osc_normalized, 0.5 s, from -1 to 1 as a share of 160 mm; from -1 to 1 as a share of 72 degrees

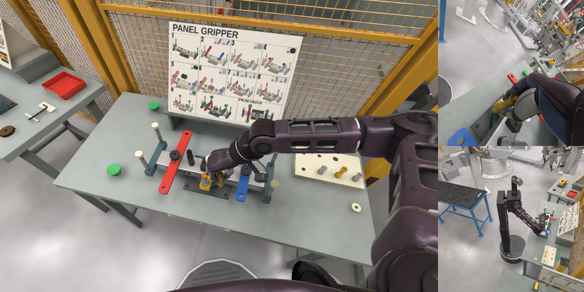R 378 -49 164, 1 1 -100, 13 99 1, 8, tips 12 25 104, 21 46 106, 6 45 105, -9 35 47, -18 35 43. Base. Head -8 55. Camera 123 -13 691, 57 -8 -82, -14 -99 0

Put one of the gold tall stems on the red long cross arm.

[0.127, 0.730, -0.011, 0.002, -0.002, 0.052, 1.00, 0.000, 0.000, 0.000, 0.000, 0.000, 0.000, 0.000, 0.000, 0.000, 0.000, 0.000, 0.000, 0.000, 0.000, 0.000, 0.000, 0.000, 0.000, 0.000, 0.000]
